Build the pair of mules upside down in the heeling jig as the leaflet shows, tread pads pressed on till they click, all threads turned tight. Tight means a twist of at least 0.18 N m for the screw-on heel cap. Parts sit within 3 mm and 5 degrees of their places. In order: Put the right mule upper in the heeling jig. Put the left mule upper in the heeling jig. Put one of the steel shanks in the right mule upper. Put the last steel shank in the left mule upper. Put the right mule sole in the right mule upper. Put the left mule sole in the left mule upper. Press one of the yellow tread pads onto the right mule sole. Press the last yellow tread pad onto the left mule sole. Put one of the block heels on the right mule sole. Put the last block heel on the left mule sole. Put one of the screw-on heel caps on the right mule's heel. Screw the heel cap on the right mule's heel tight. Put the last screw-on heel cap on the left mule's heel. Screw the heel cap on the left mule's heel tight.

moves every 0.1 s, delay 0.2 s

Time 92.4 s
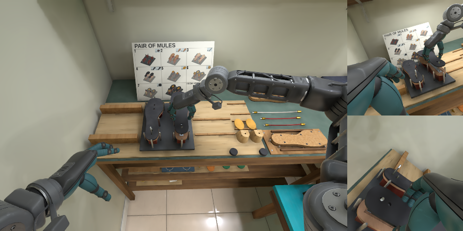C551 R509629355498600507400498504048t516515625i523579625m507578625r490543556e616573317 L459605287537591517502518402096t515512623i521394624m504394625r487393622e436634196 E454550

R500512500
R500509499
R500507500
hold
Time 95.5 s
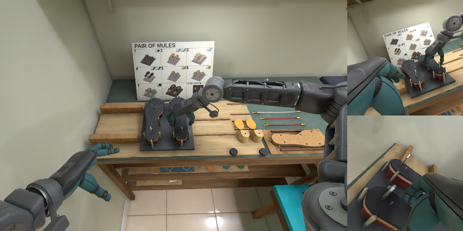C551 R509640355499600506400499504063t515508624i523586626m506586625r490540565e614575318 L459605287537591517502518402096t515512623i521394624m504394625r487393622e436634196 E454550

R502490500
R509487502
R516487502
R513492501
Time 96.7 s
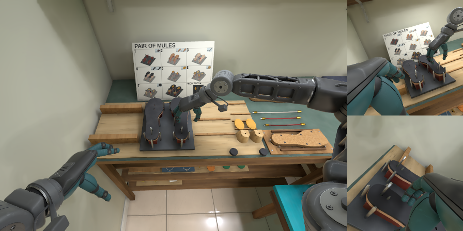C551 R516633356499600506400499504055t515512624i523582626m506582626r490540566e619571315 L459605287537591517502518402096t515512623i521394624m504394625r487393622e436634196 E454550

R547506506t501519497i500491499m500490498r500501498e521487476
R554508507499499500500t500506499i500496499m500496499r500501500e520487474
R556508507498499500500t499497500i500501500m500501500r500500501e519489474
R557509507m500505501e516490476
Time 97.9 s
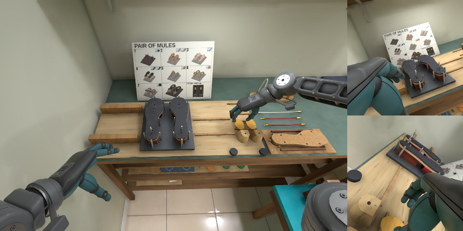C551 R581643363498600502400497503047t515516624i523578625m506578625r490540566e637560290 L459605287537591517502518402096t515512623i521394624m504394625r487393622e436634196 E454550

R524509502
R514509502
R506506501
hold
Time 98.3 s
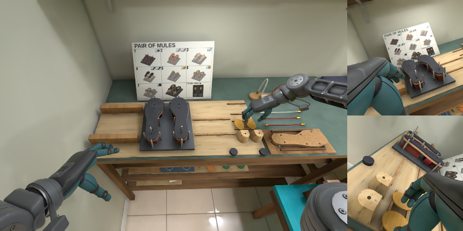C551 R595647364497600500400497503047t515516624i523578625m506578625r490540566e637562289 L459605287537591517502518402096t515512623i521394624m504394625r487393622e436634196 E454550

R500501500500500499500
hold
R500501500
R500505500500498500500
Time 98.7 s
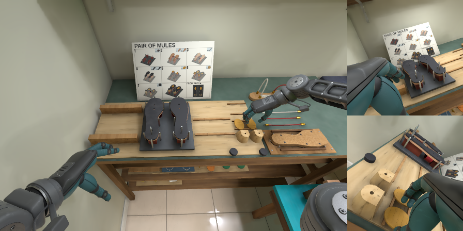C551 R596648365498600500400498503047t515516624i523578625m506578625r490540566e637563289 L459605287537591517502518402096t515512623i521394624m504394625r487393622e436634196 E454550

R500510500500496500500
R499510500
R500509500
R500508500
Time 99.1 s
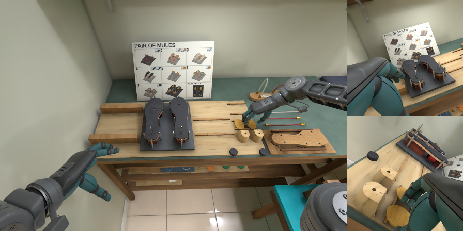C551 R596650365498600500400498500047t515516624i523578625m506578625r490540566e637563290 L459605287537591517502518402096t515512623i521394624m504394625r487393622e436634196 E454550

R500506500
R500504500
R500503500
hold
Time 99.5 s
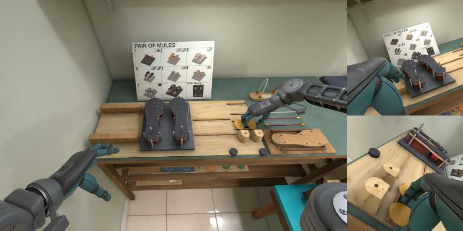C551 R596654365498600500400498499047t515516624i523578625m506578625r490540566e636565292 L459605287537591517502518402096t515512623i521394624m504394625r487393622e436634196 E454550

hold
hold
Rt500506500i500495500m500495500
hold
Ri500495500m500495500
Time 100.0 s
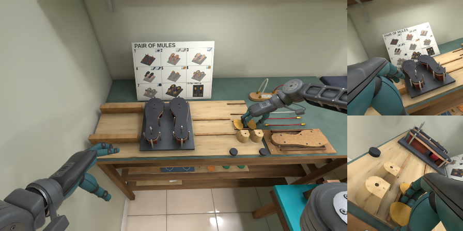C551 R595654365498600500400498499047t515516624i523578625m506578625r490540566e636565292 L459605287537591517502518402096t515512623i521394624m504394625r487393622e436634196 E454550

Rt501500500i501500500m500499500
Rt501504499i500498499m500498499r500500499
Rt501508499i500497500m500497499r500500497
R500498500i499497500
R500494500t500507499r500500497
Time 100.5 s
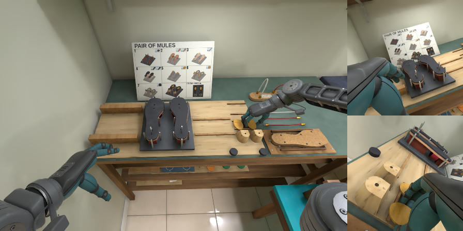C551 R595654365498600500400498499041t515519624i524575625m506575625r490540566e636565292 L459605287537591517502518402096t515512623i521394624m504394625r487393622e436634196 E454550

R497488500i500496499m500496499r500500497
R492483501
R481480502r500500497
R469481504
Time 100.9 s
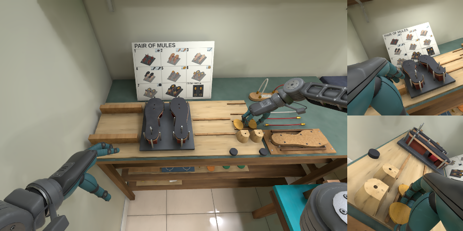C551 R595652365498600500400498499039t515520624i524574626m506575625r490540562e636564291 L459605287537591517502518402096t515512623i521394624m504394625r487393622e436634196 E454550

R458484505
R451486506t500507499i499497500r500501498
R448488506
R448490506
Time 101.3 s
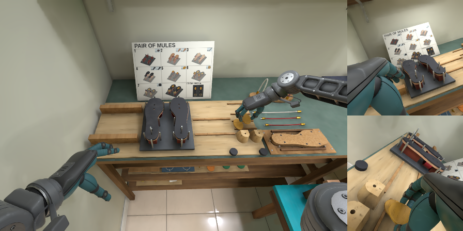C551 R586645366498600500400498499039t515520624i524574625m506574625r490540559e636563292 L459605287537591517502518402096t515512623i521394624m504394625r487393622e436634196 E454550

R447491507r500501499
R447492507
R447493506
R447493506
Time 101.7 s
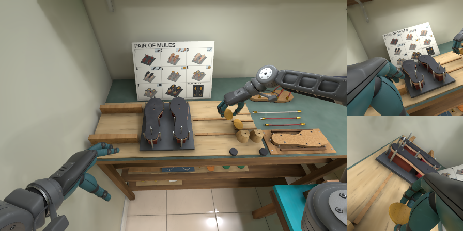C551 R561639369498600500400498499039t515520624i524574626m506574625r490541558e631564301 L459605287537591517502517402096t515512623i521394624m504394625r487393622e436634196 E454550

R447492506
R447492507
R447492507
R447492506
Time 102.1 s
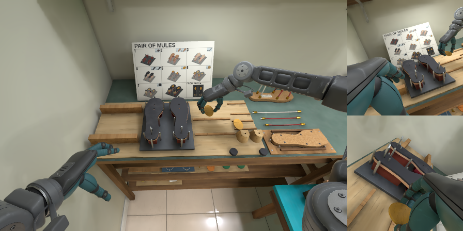C551 R542637371498600500400498499039t515520624i523574626m506574625r490542557e622569311 L459605287537591517502517402096t515512623i521394624m504394625r487393622e436634196 E454550

R448492506
R447492506
R447493506
R447493507
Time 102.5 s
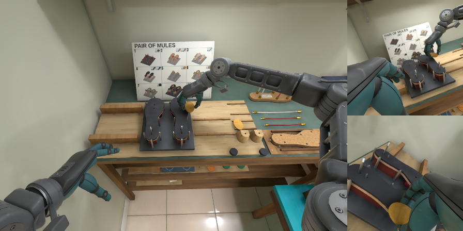C551 R516633374498600500400498499039t515520624i523574626m506574625r490542557e610576321 L459605287537591517502518402096t515512623i521394624m504394625r487393622e436634196 E454550

R448494506
R449494506e456506515
R455498505e459503512
R462502505
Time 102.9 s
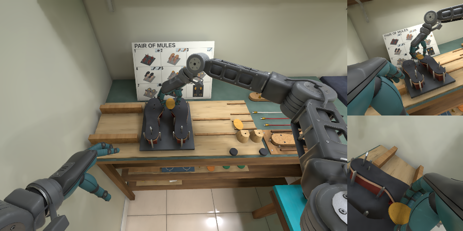C551 R494630377498600500400498499039t515520624i523574626m506574625r490542557e592582330 L459605287537591517502518402096t515512623i521394624m504394625r487393622e436634196 E454550

R474508503
R487512501
R497512500
hold
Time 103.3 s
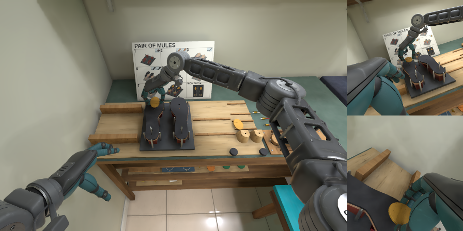C551 R478631379498600499400498499039t515520624i523574626m506574625r490542557e578584333 L459605287537591517502518402096t515512623i521394624m504394625r487393622e436634196 E454550

hold
hold
R500505501499501500500
R501509501498501501500
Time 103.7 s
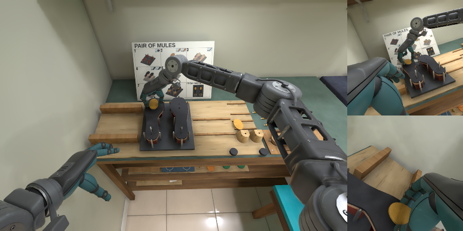C551 R477634379498600500400498499039t515520624i523574626m506574625r490542557e577585333 L459605287537591517502518402096t515512623i521394624m504394625r487393622e436634196 E454550

hold
hold
R500500500
hold
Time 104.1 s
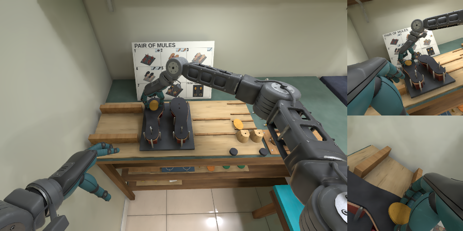C551 R477636380497600498400497500039t515520624i523574626m506574625r490542557e577586333 L459605287537591517502518402096t515512623i521394624m504394625r487393622e436634196 E454550

hold
R500501499
R500501499501500499500t499507499i500497499
R500502500
hold
R500501500
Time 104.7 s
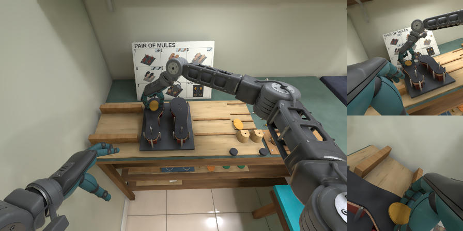C551 R477636379497600498400497500039t515520624i524574626m506574625r490542557e577586333 L459605287537591517502518402096t515512623i521394624m504394625r487393622e436634196 E454550

hold
hold
Rt500503500i500499500m500498500
R500501500t501500500i500500501m500499500
Rt500498500i500502500m500502500
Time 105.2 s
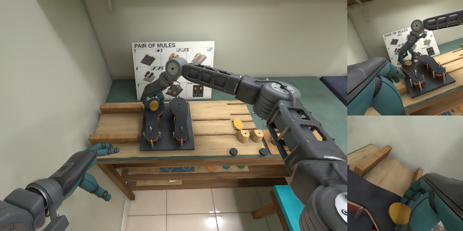C551 R477637379498600499400498500039t514520624i524574625m506574625r490542557e577586333 L459605287537591517502518402096t515512623i521394624m504394625r487393622e436634196 E454550

Rt500496500i500504500m500504500
Rt500494500i500506499m500506499r500499502
Rt501493500i500505500m500505500r500499505
Rt501493500m500502500r500498506
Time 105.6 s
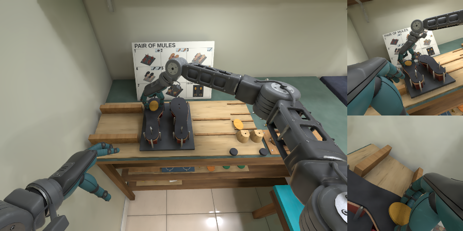C551 R477637379498600499400498500044t514518624i524577625m506578625r490542557e576586333 L459605287537591517502518402096t515512623i521394624m504394625r487393622e436634196 E454550

Rt501494500r500499506
hold
Rr500500503
R500500500
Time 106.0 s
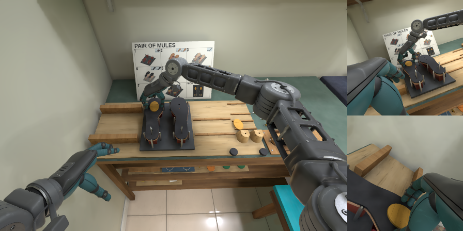C551 R477637379498600499400498500054t515511624i524581625m507581625r490540564e576586333 L459605287537591517502518402096t515512623i521394624m504394625r487393622e436634196 E454550

Rt501499501
R500498500t501500501
R500495500
R503493500t500502500
R507492500t499502500
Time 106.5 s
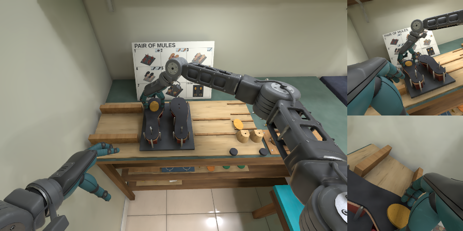C551 R477636379498600499400498500056t516510625i524581625m506581625r490540566e576586333 L459605287537591517502518402096t515512623i521394624m504394625r487393622e436634196 E454550

R512493500
R515496500500499499500
R516499500t500501500
R514500500500500499500
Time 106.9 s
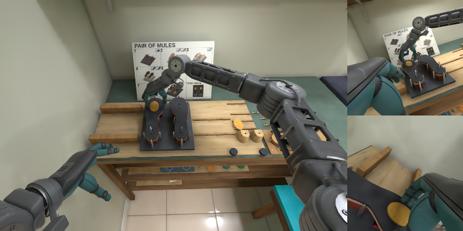C551 R480633379498600499400498500054t515512625i524581625m506581625r490540566e579585333 L459605287537591517502518402096t515512623i521394624m504394625r487393622e436634196 E454550

R510500500
hold
hold
hold
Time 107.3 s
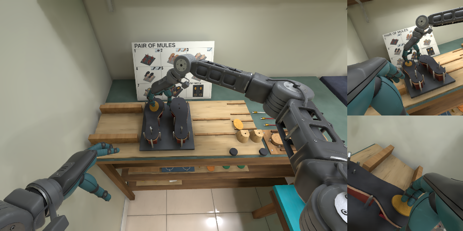C551 R486633379499600499400499500053t515512625i524581625m506581625r490540566e584584332 L459605287537591517502518402096t515512623i521394624m504394625r487393622e436634196 E454550

R500504499
R500507499
R500508500
R499508500
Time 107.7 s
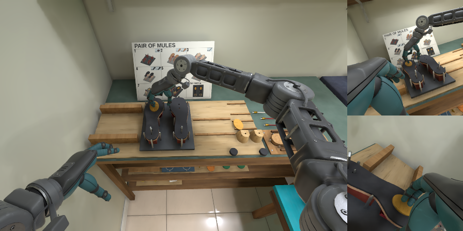C551 R486634379499600499400499500053t515512625i524581625m506581625r490540566e584584332 L459605287537591517502518402096t515512623i521394624m504394625r487393622e436634196 E454550

R500509500
R501513500
R502516500m499503501
R502518500
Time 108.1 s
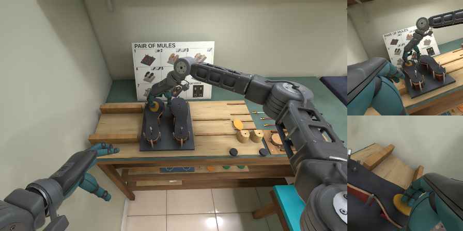C551 R485635379498600499400498499051t515512625i524580625m507579624r490540566e584585332 L459605287537591517502518402096t515512623i521394624m504394625r487393622e436634196 E454550

R503520499i499503501m499505502
R503521499m499506502
R504521499i498505501
Ri498506502m499508503
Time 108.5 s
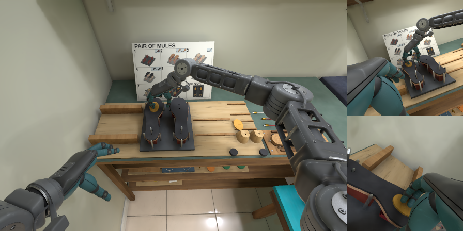C551 R485636379495600499400495499050t515513625i525578624m506577624r490540566e584586332 L459605287537591517502518402096t515512623i521394624m504394625r487393622e436634196 E454550

Rm500508503
Ri497507502m500509503
Ri497507501
R503520498t500499500i497508501m500510503
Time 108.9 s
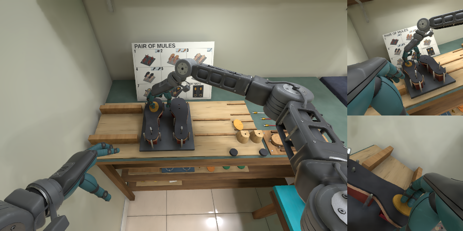C551 R485636380494600499400494499051t515513625i524579625m506579625r490540566e584586331 L459605287537591517502518402096t515512623i521394624m504394625r487393622e436634196 E454550

R502508498500501496500i497508500m500510502e498496501
R503494498500501498500i497509500m500510502
R511489497500500499500
R523488496i501498500m500501500
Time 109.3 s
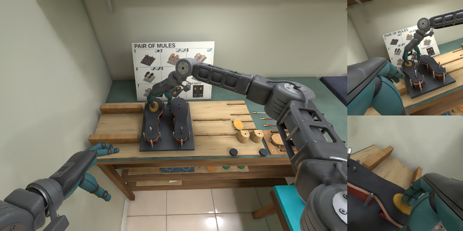C551 R486636379495600499400495499057t515512625i522585626m506583626r490540566e585585331 L459605287537591517502518402096t515512623i521394624m504394625r487393622e436634196 E454550

R538494496i502495500m500494499
R548499493i502495500m500493499
R553502491i501497500
R556504491
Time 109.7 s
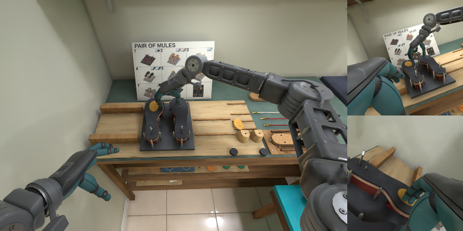C551 R497632378495600500400495499058t515512625i523584626m506586626r490540566e593582329 L459605287537591517502518402096t515512623i521394624m504394625r487393622e436634196 E454550

R557506492
R557507492
R557507491
R556507491500500499500
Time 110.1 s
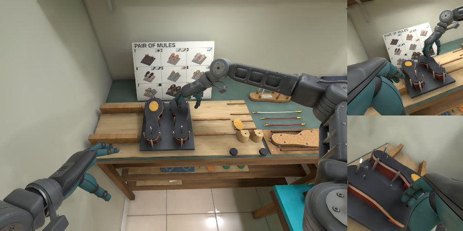C551 R521634374495600500400495499056t515512625i523582626m506582626r490540566e611576320 L459605287537591517502518402096t515512623i521394624m504394625r487393622e436634196 E454550

R556508491e527484473
R556508491e524484472
R556507491499500499500e521486473
R557508491
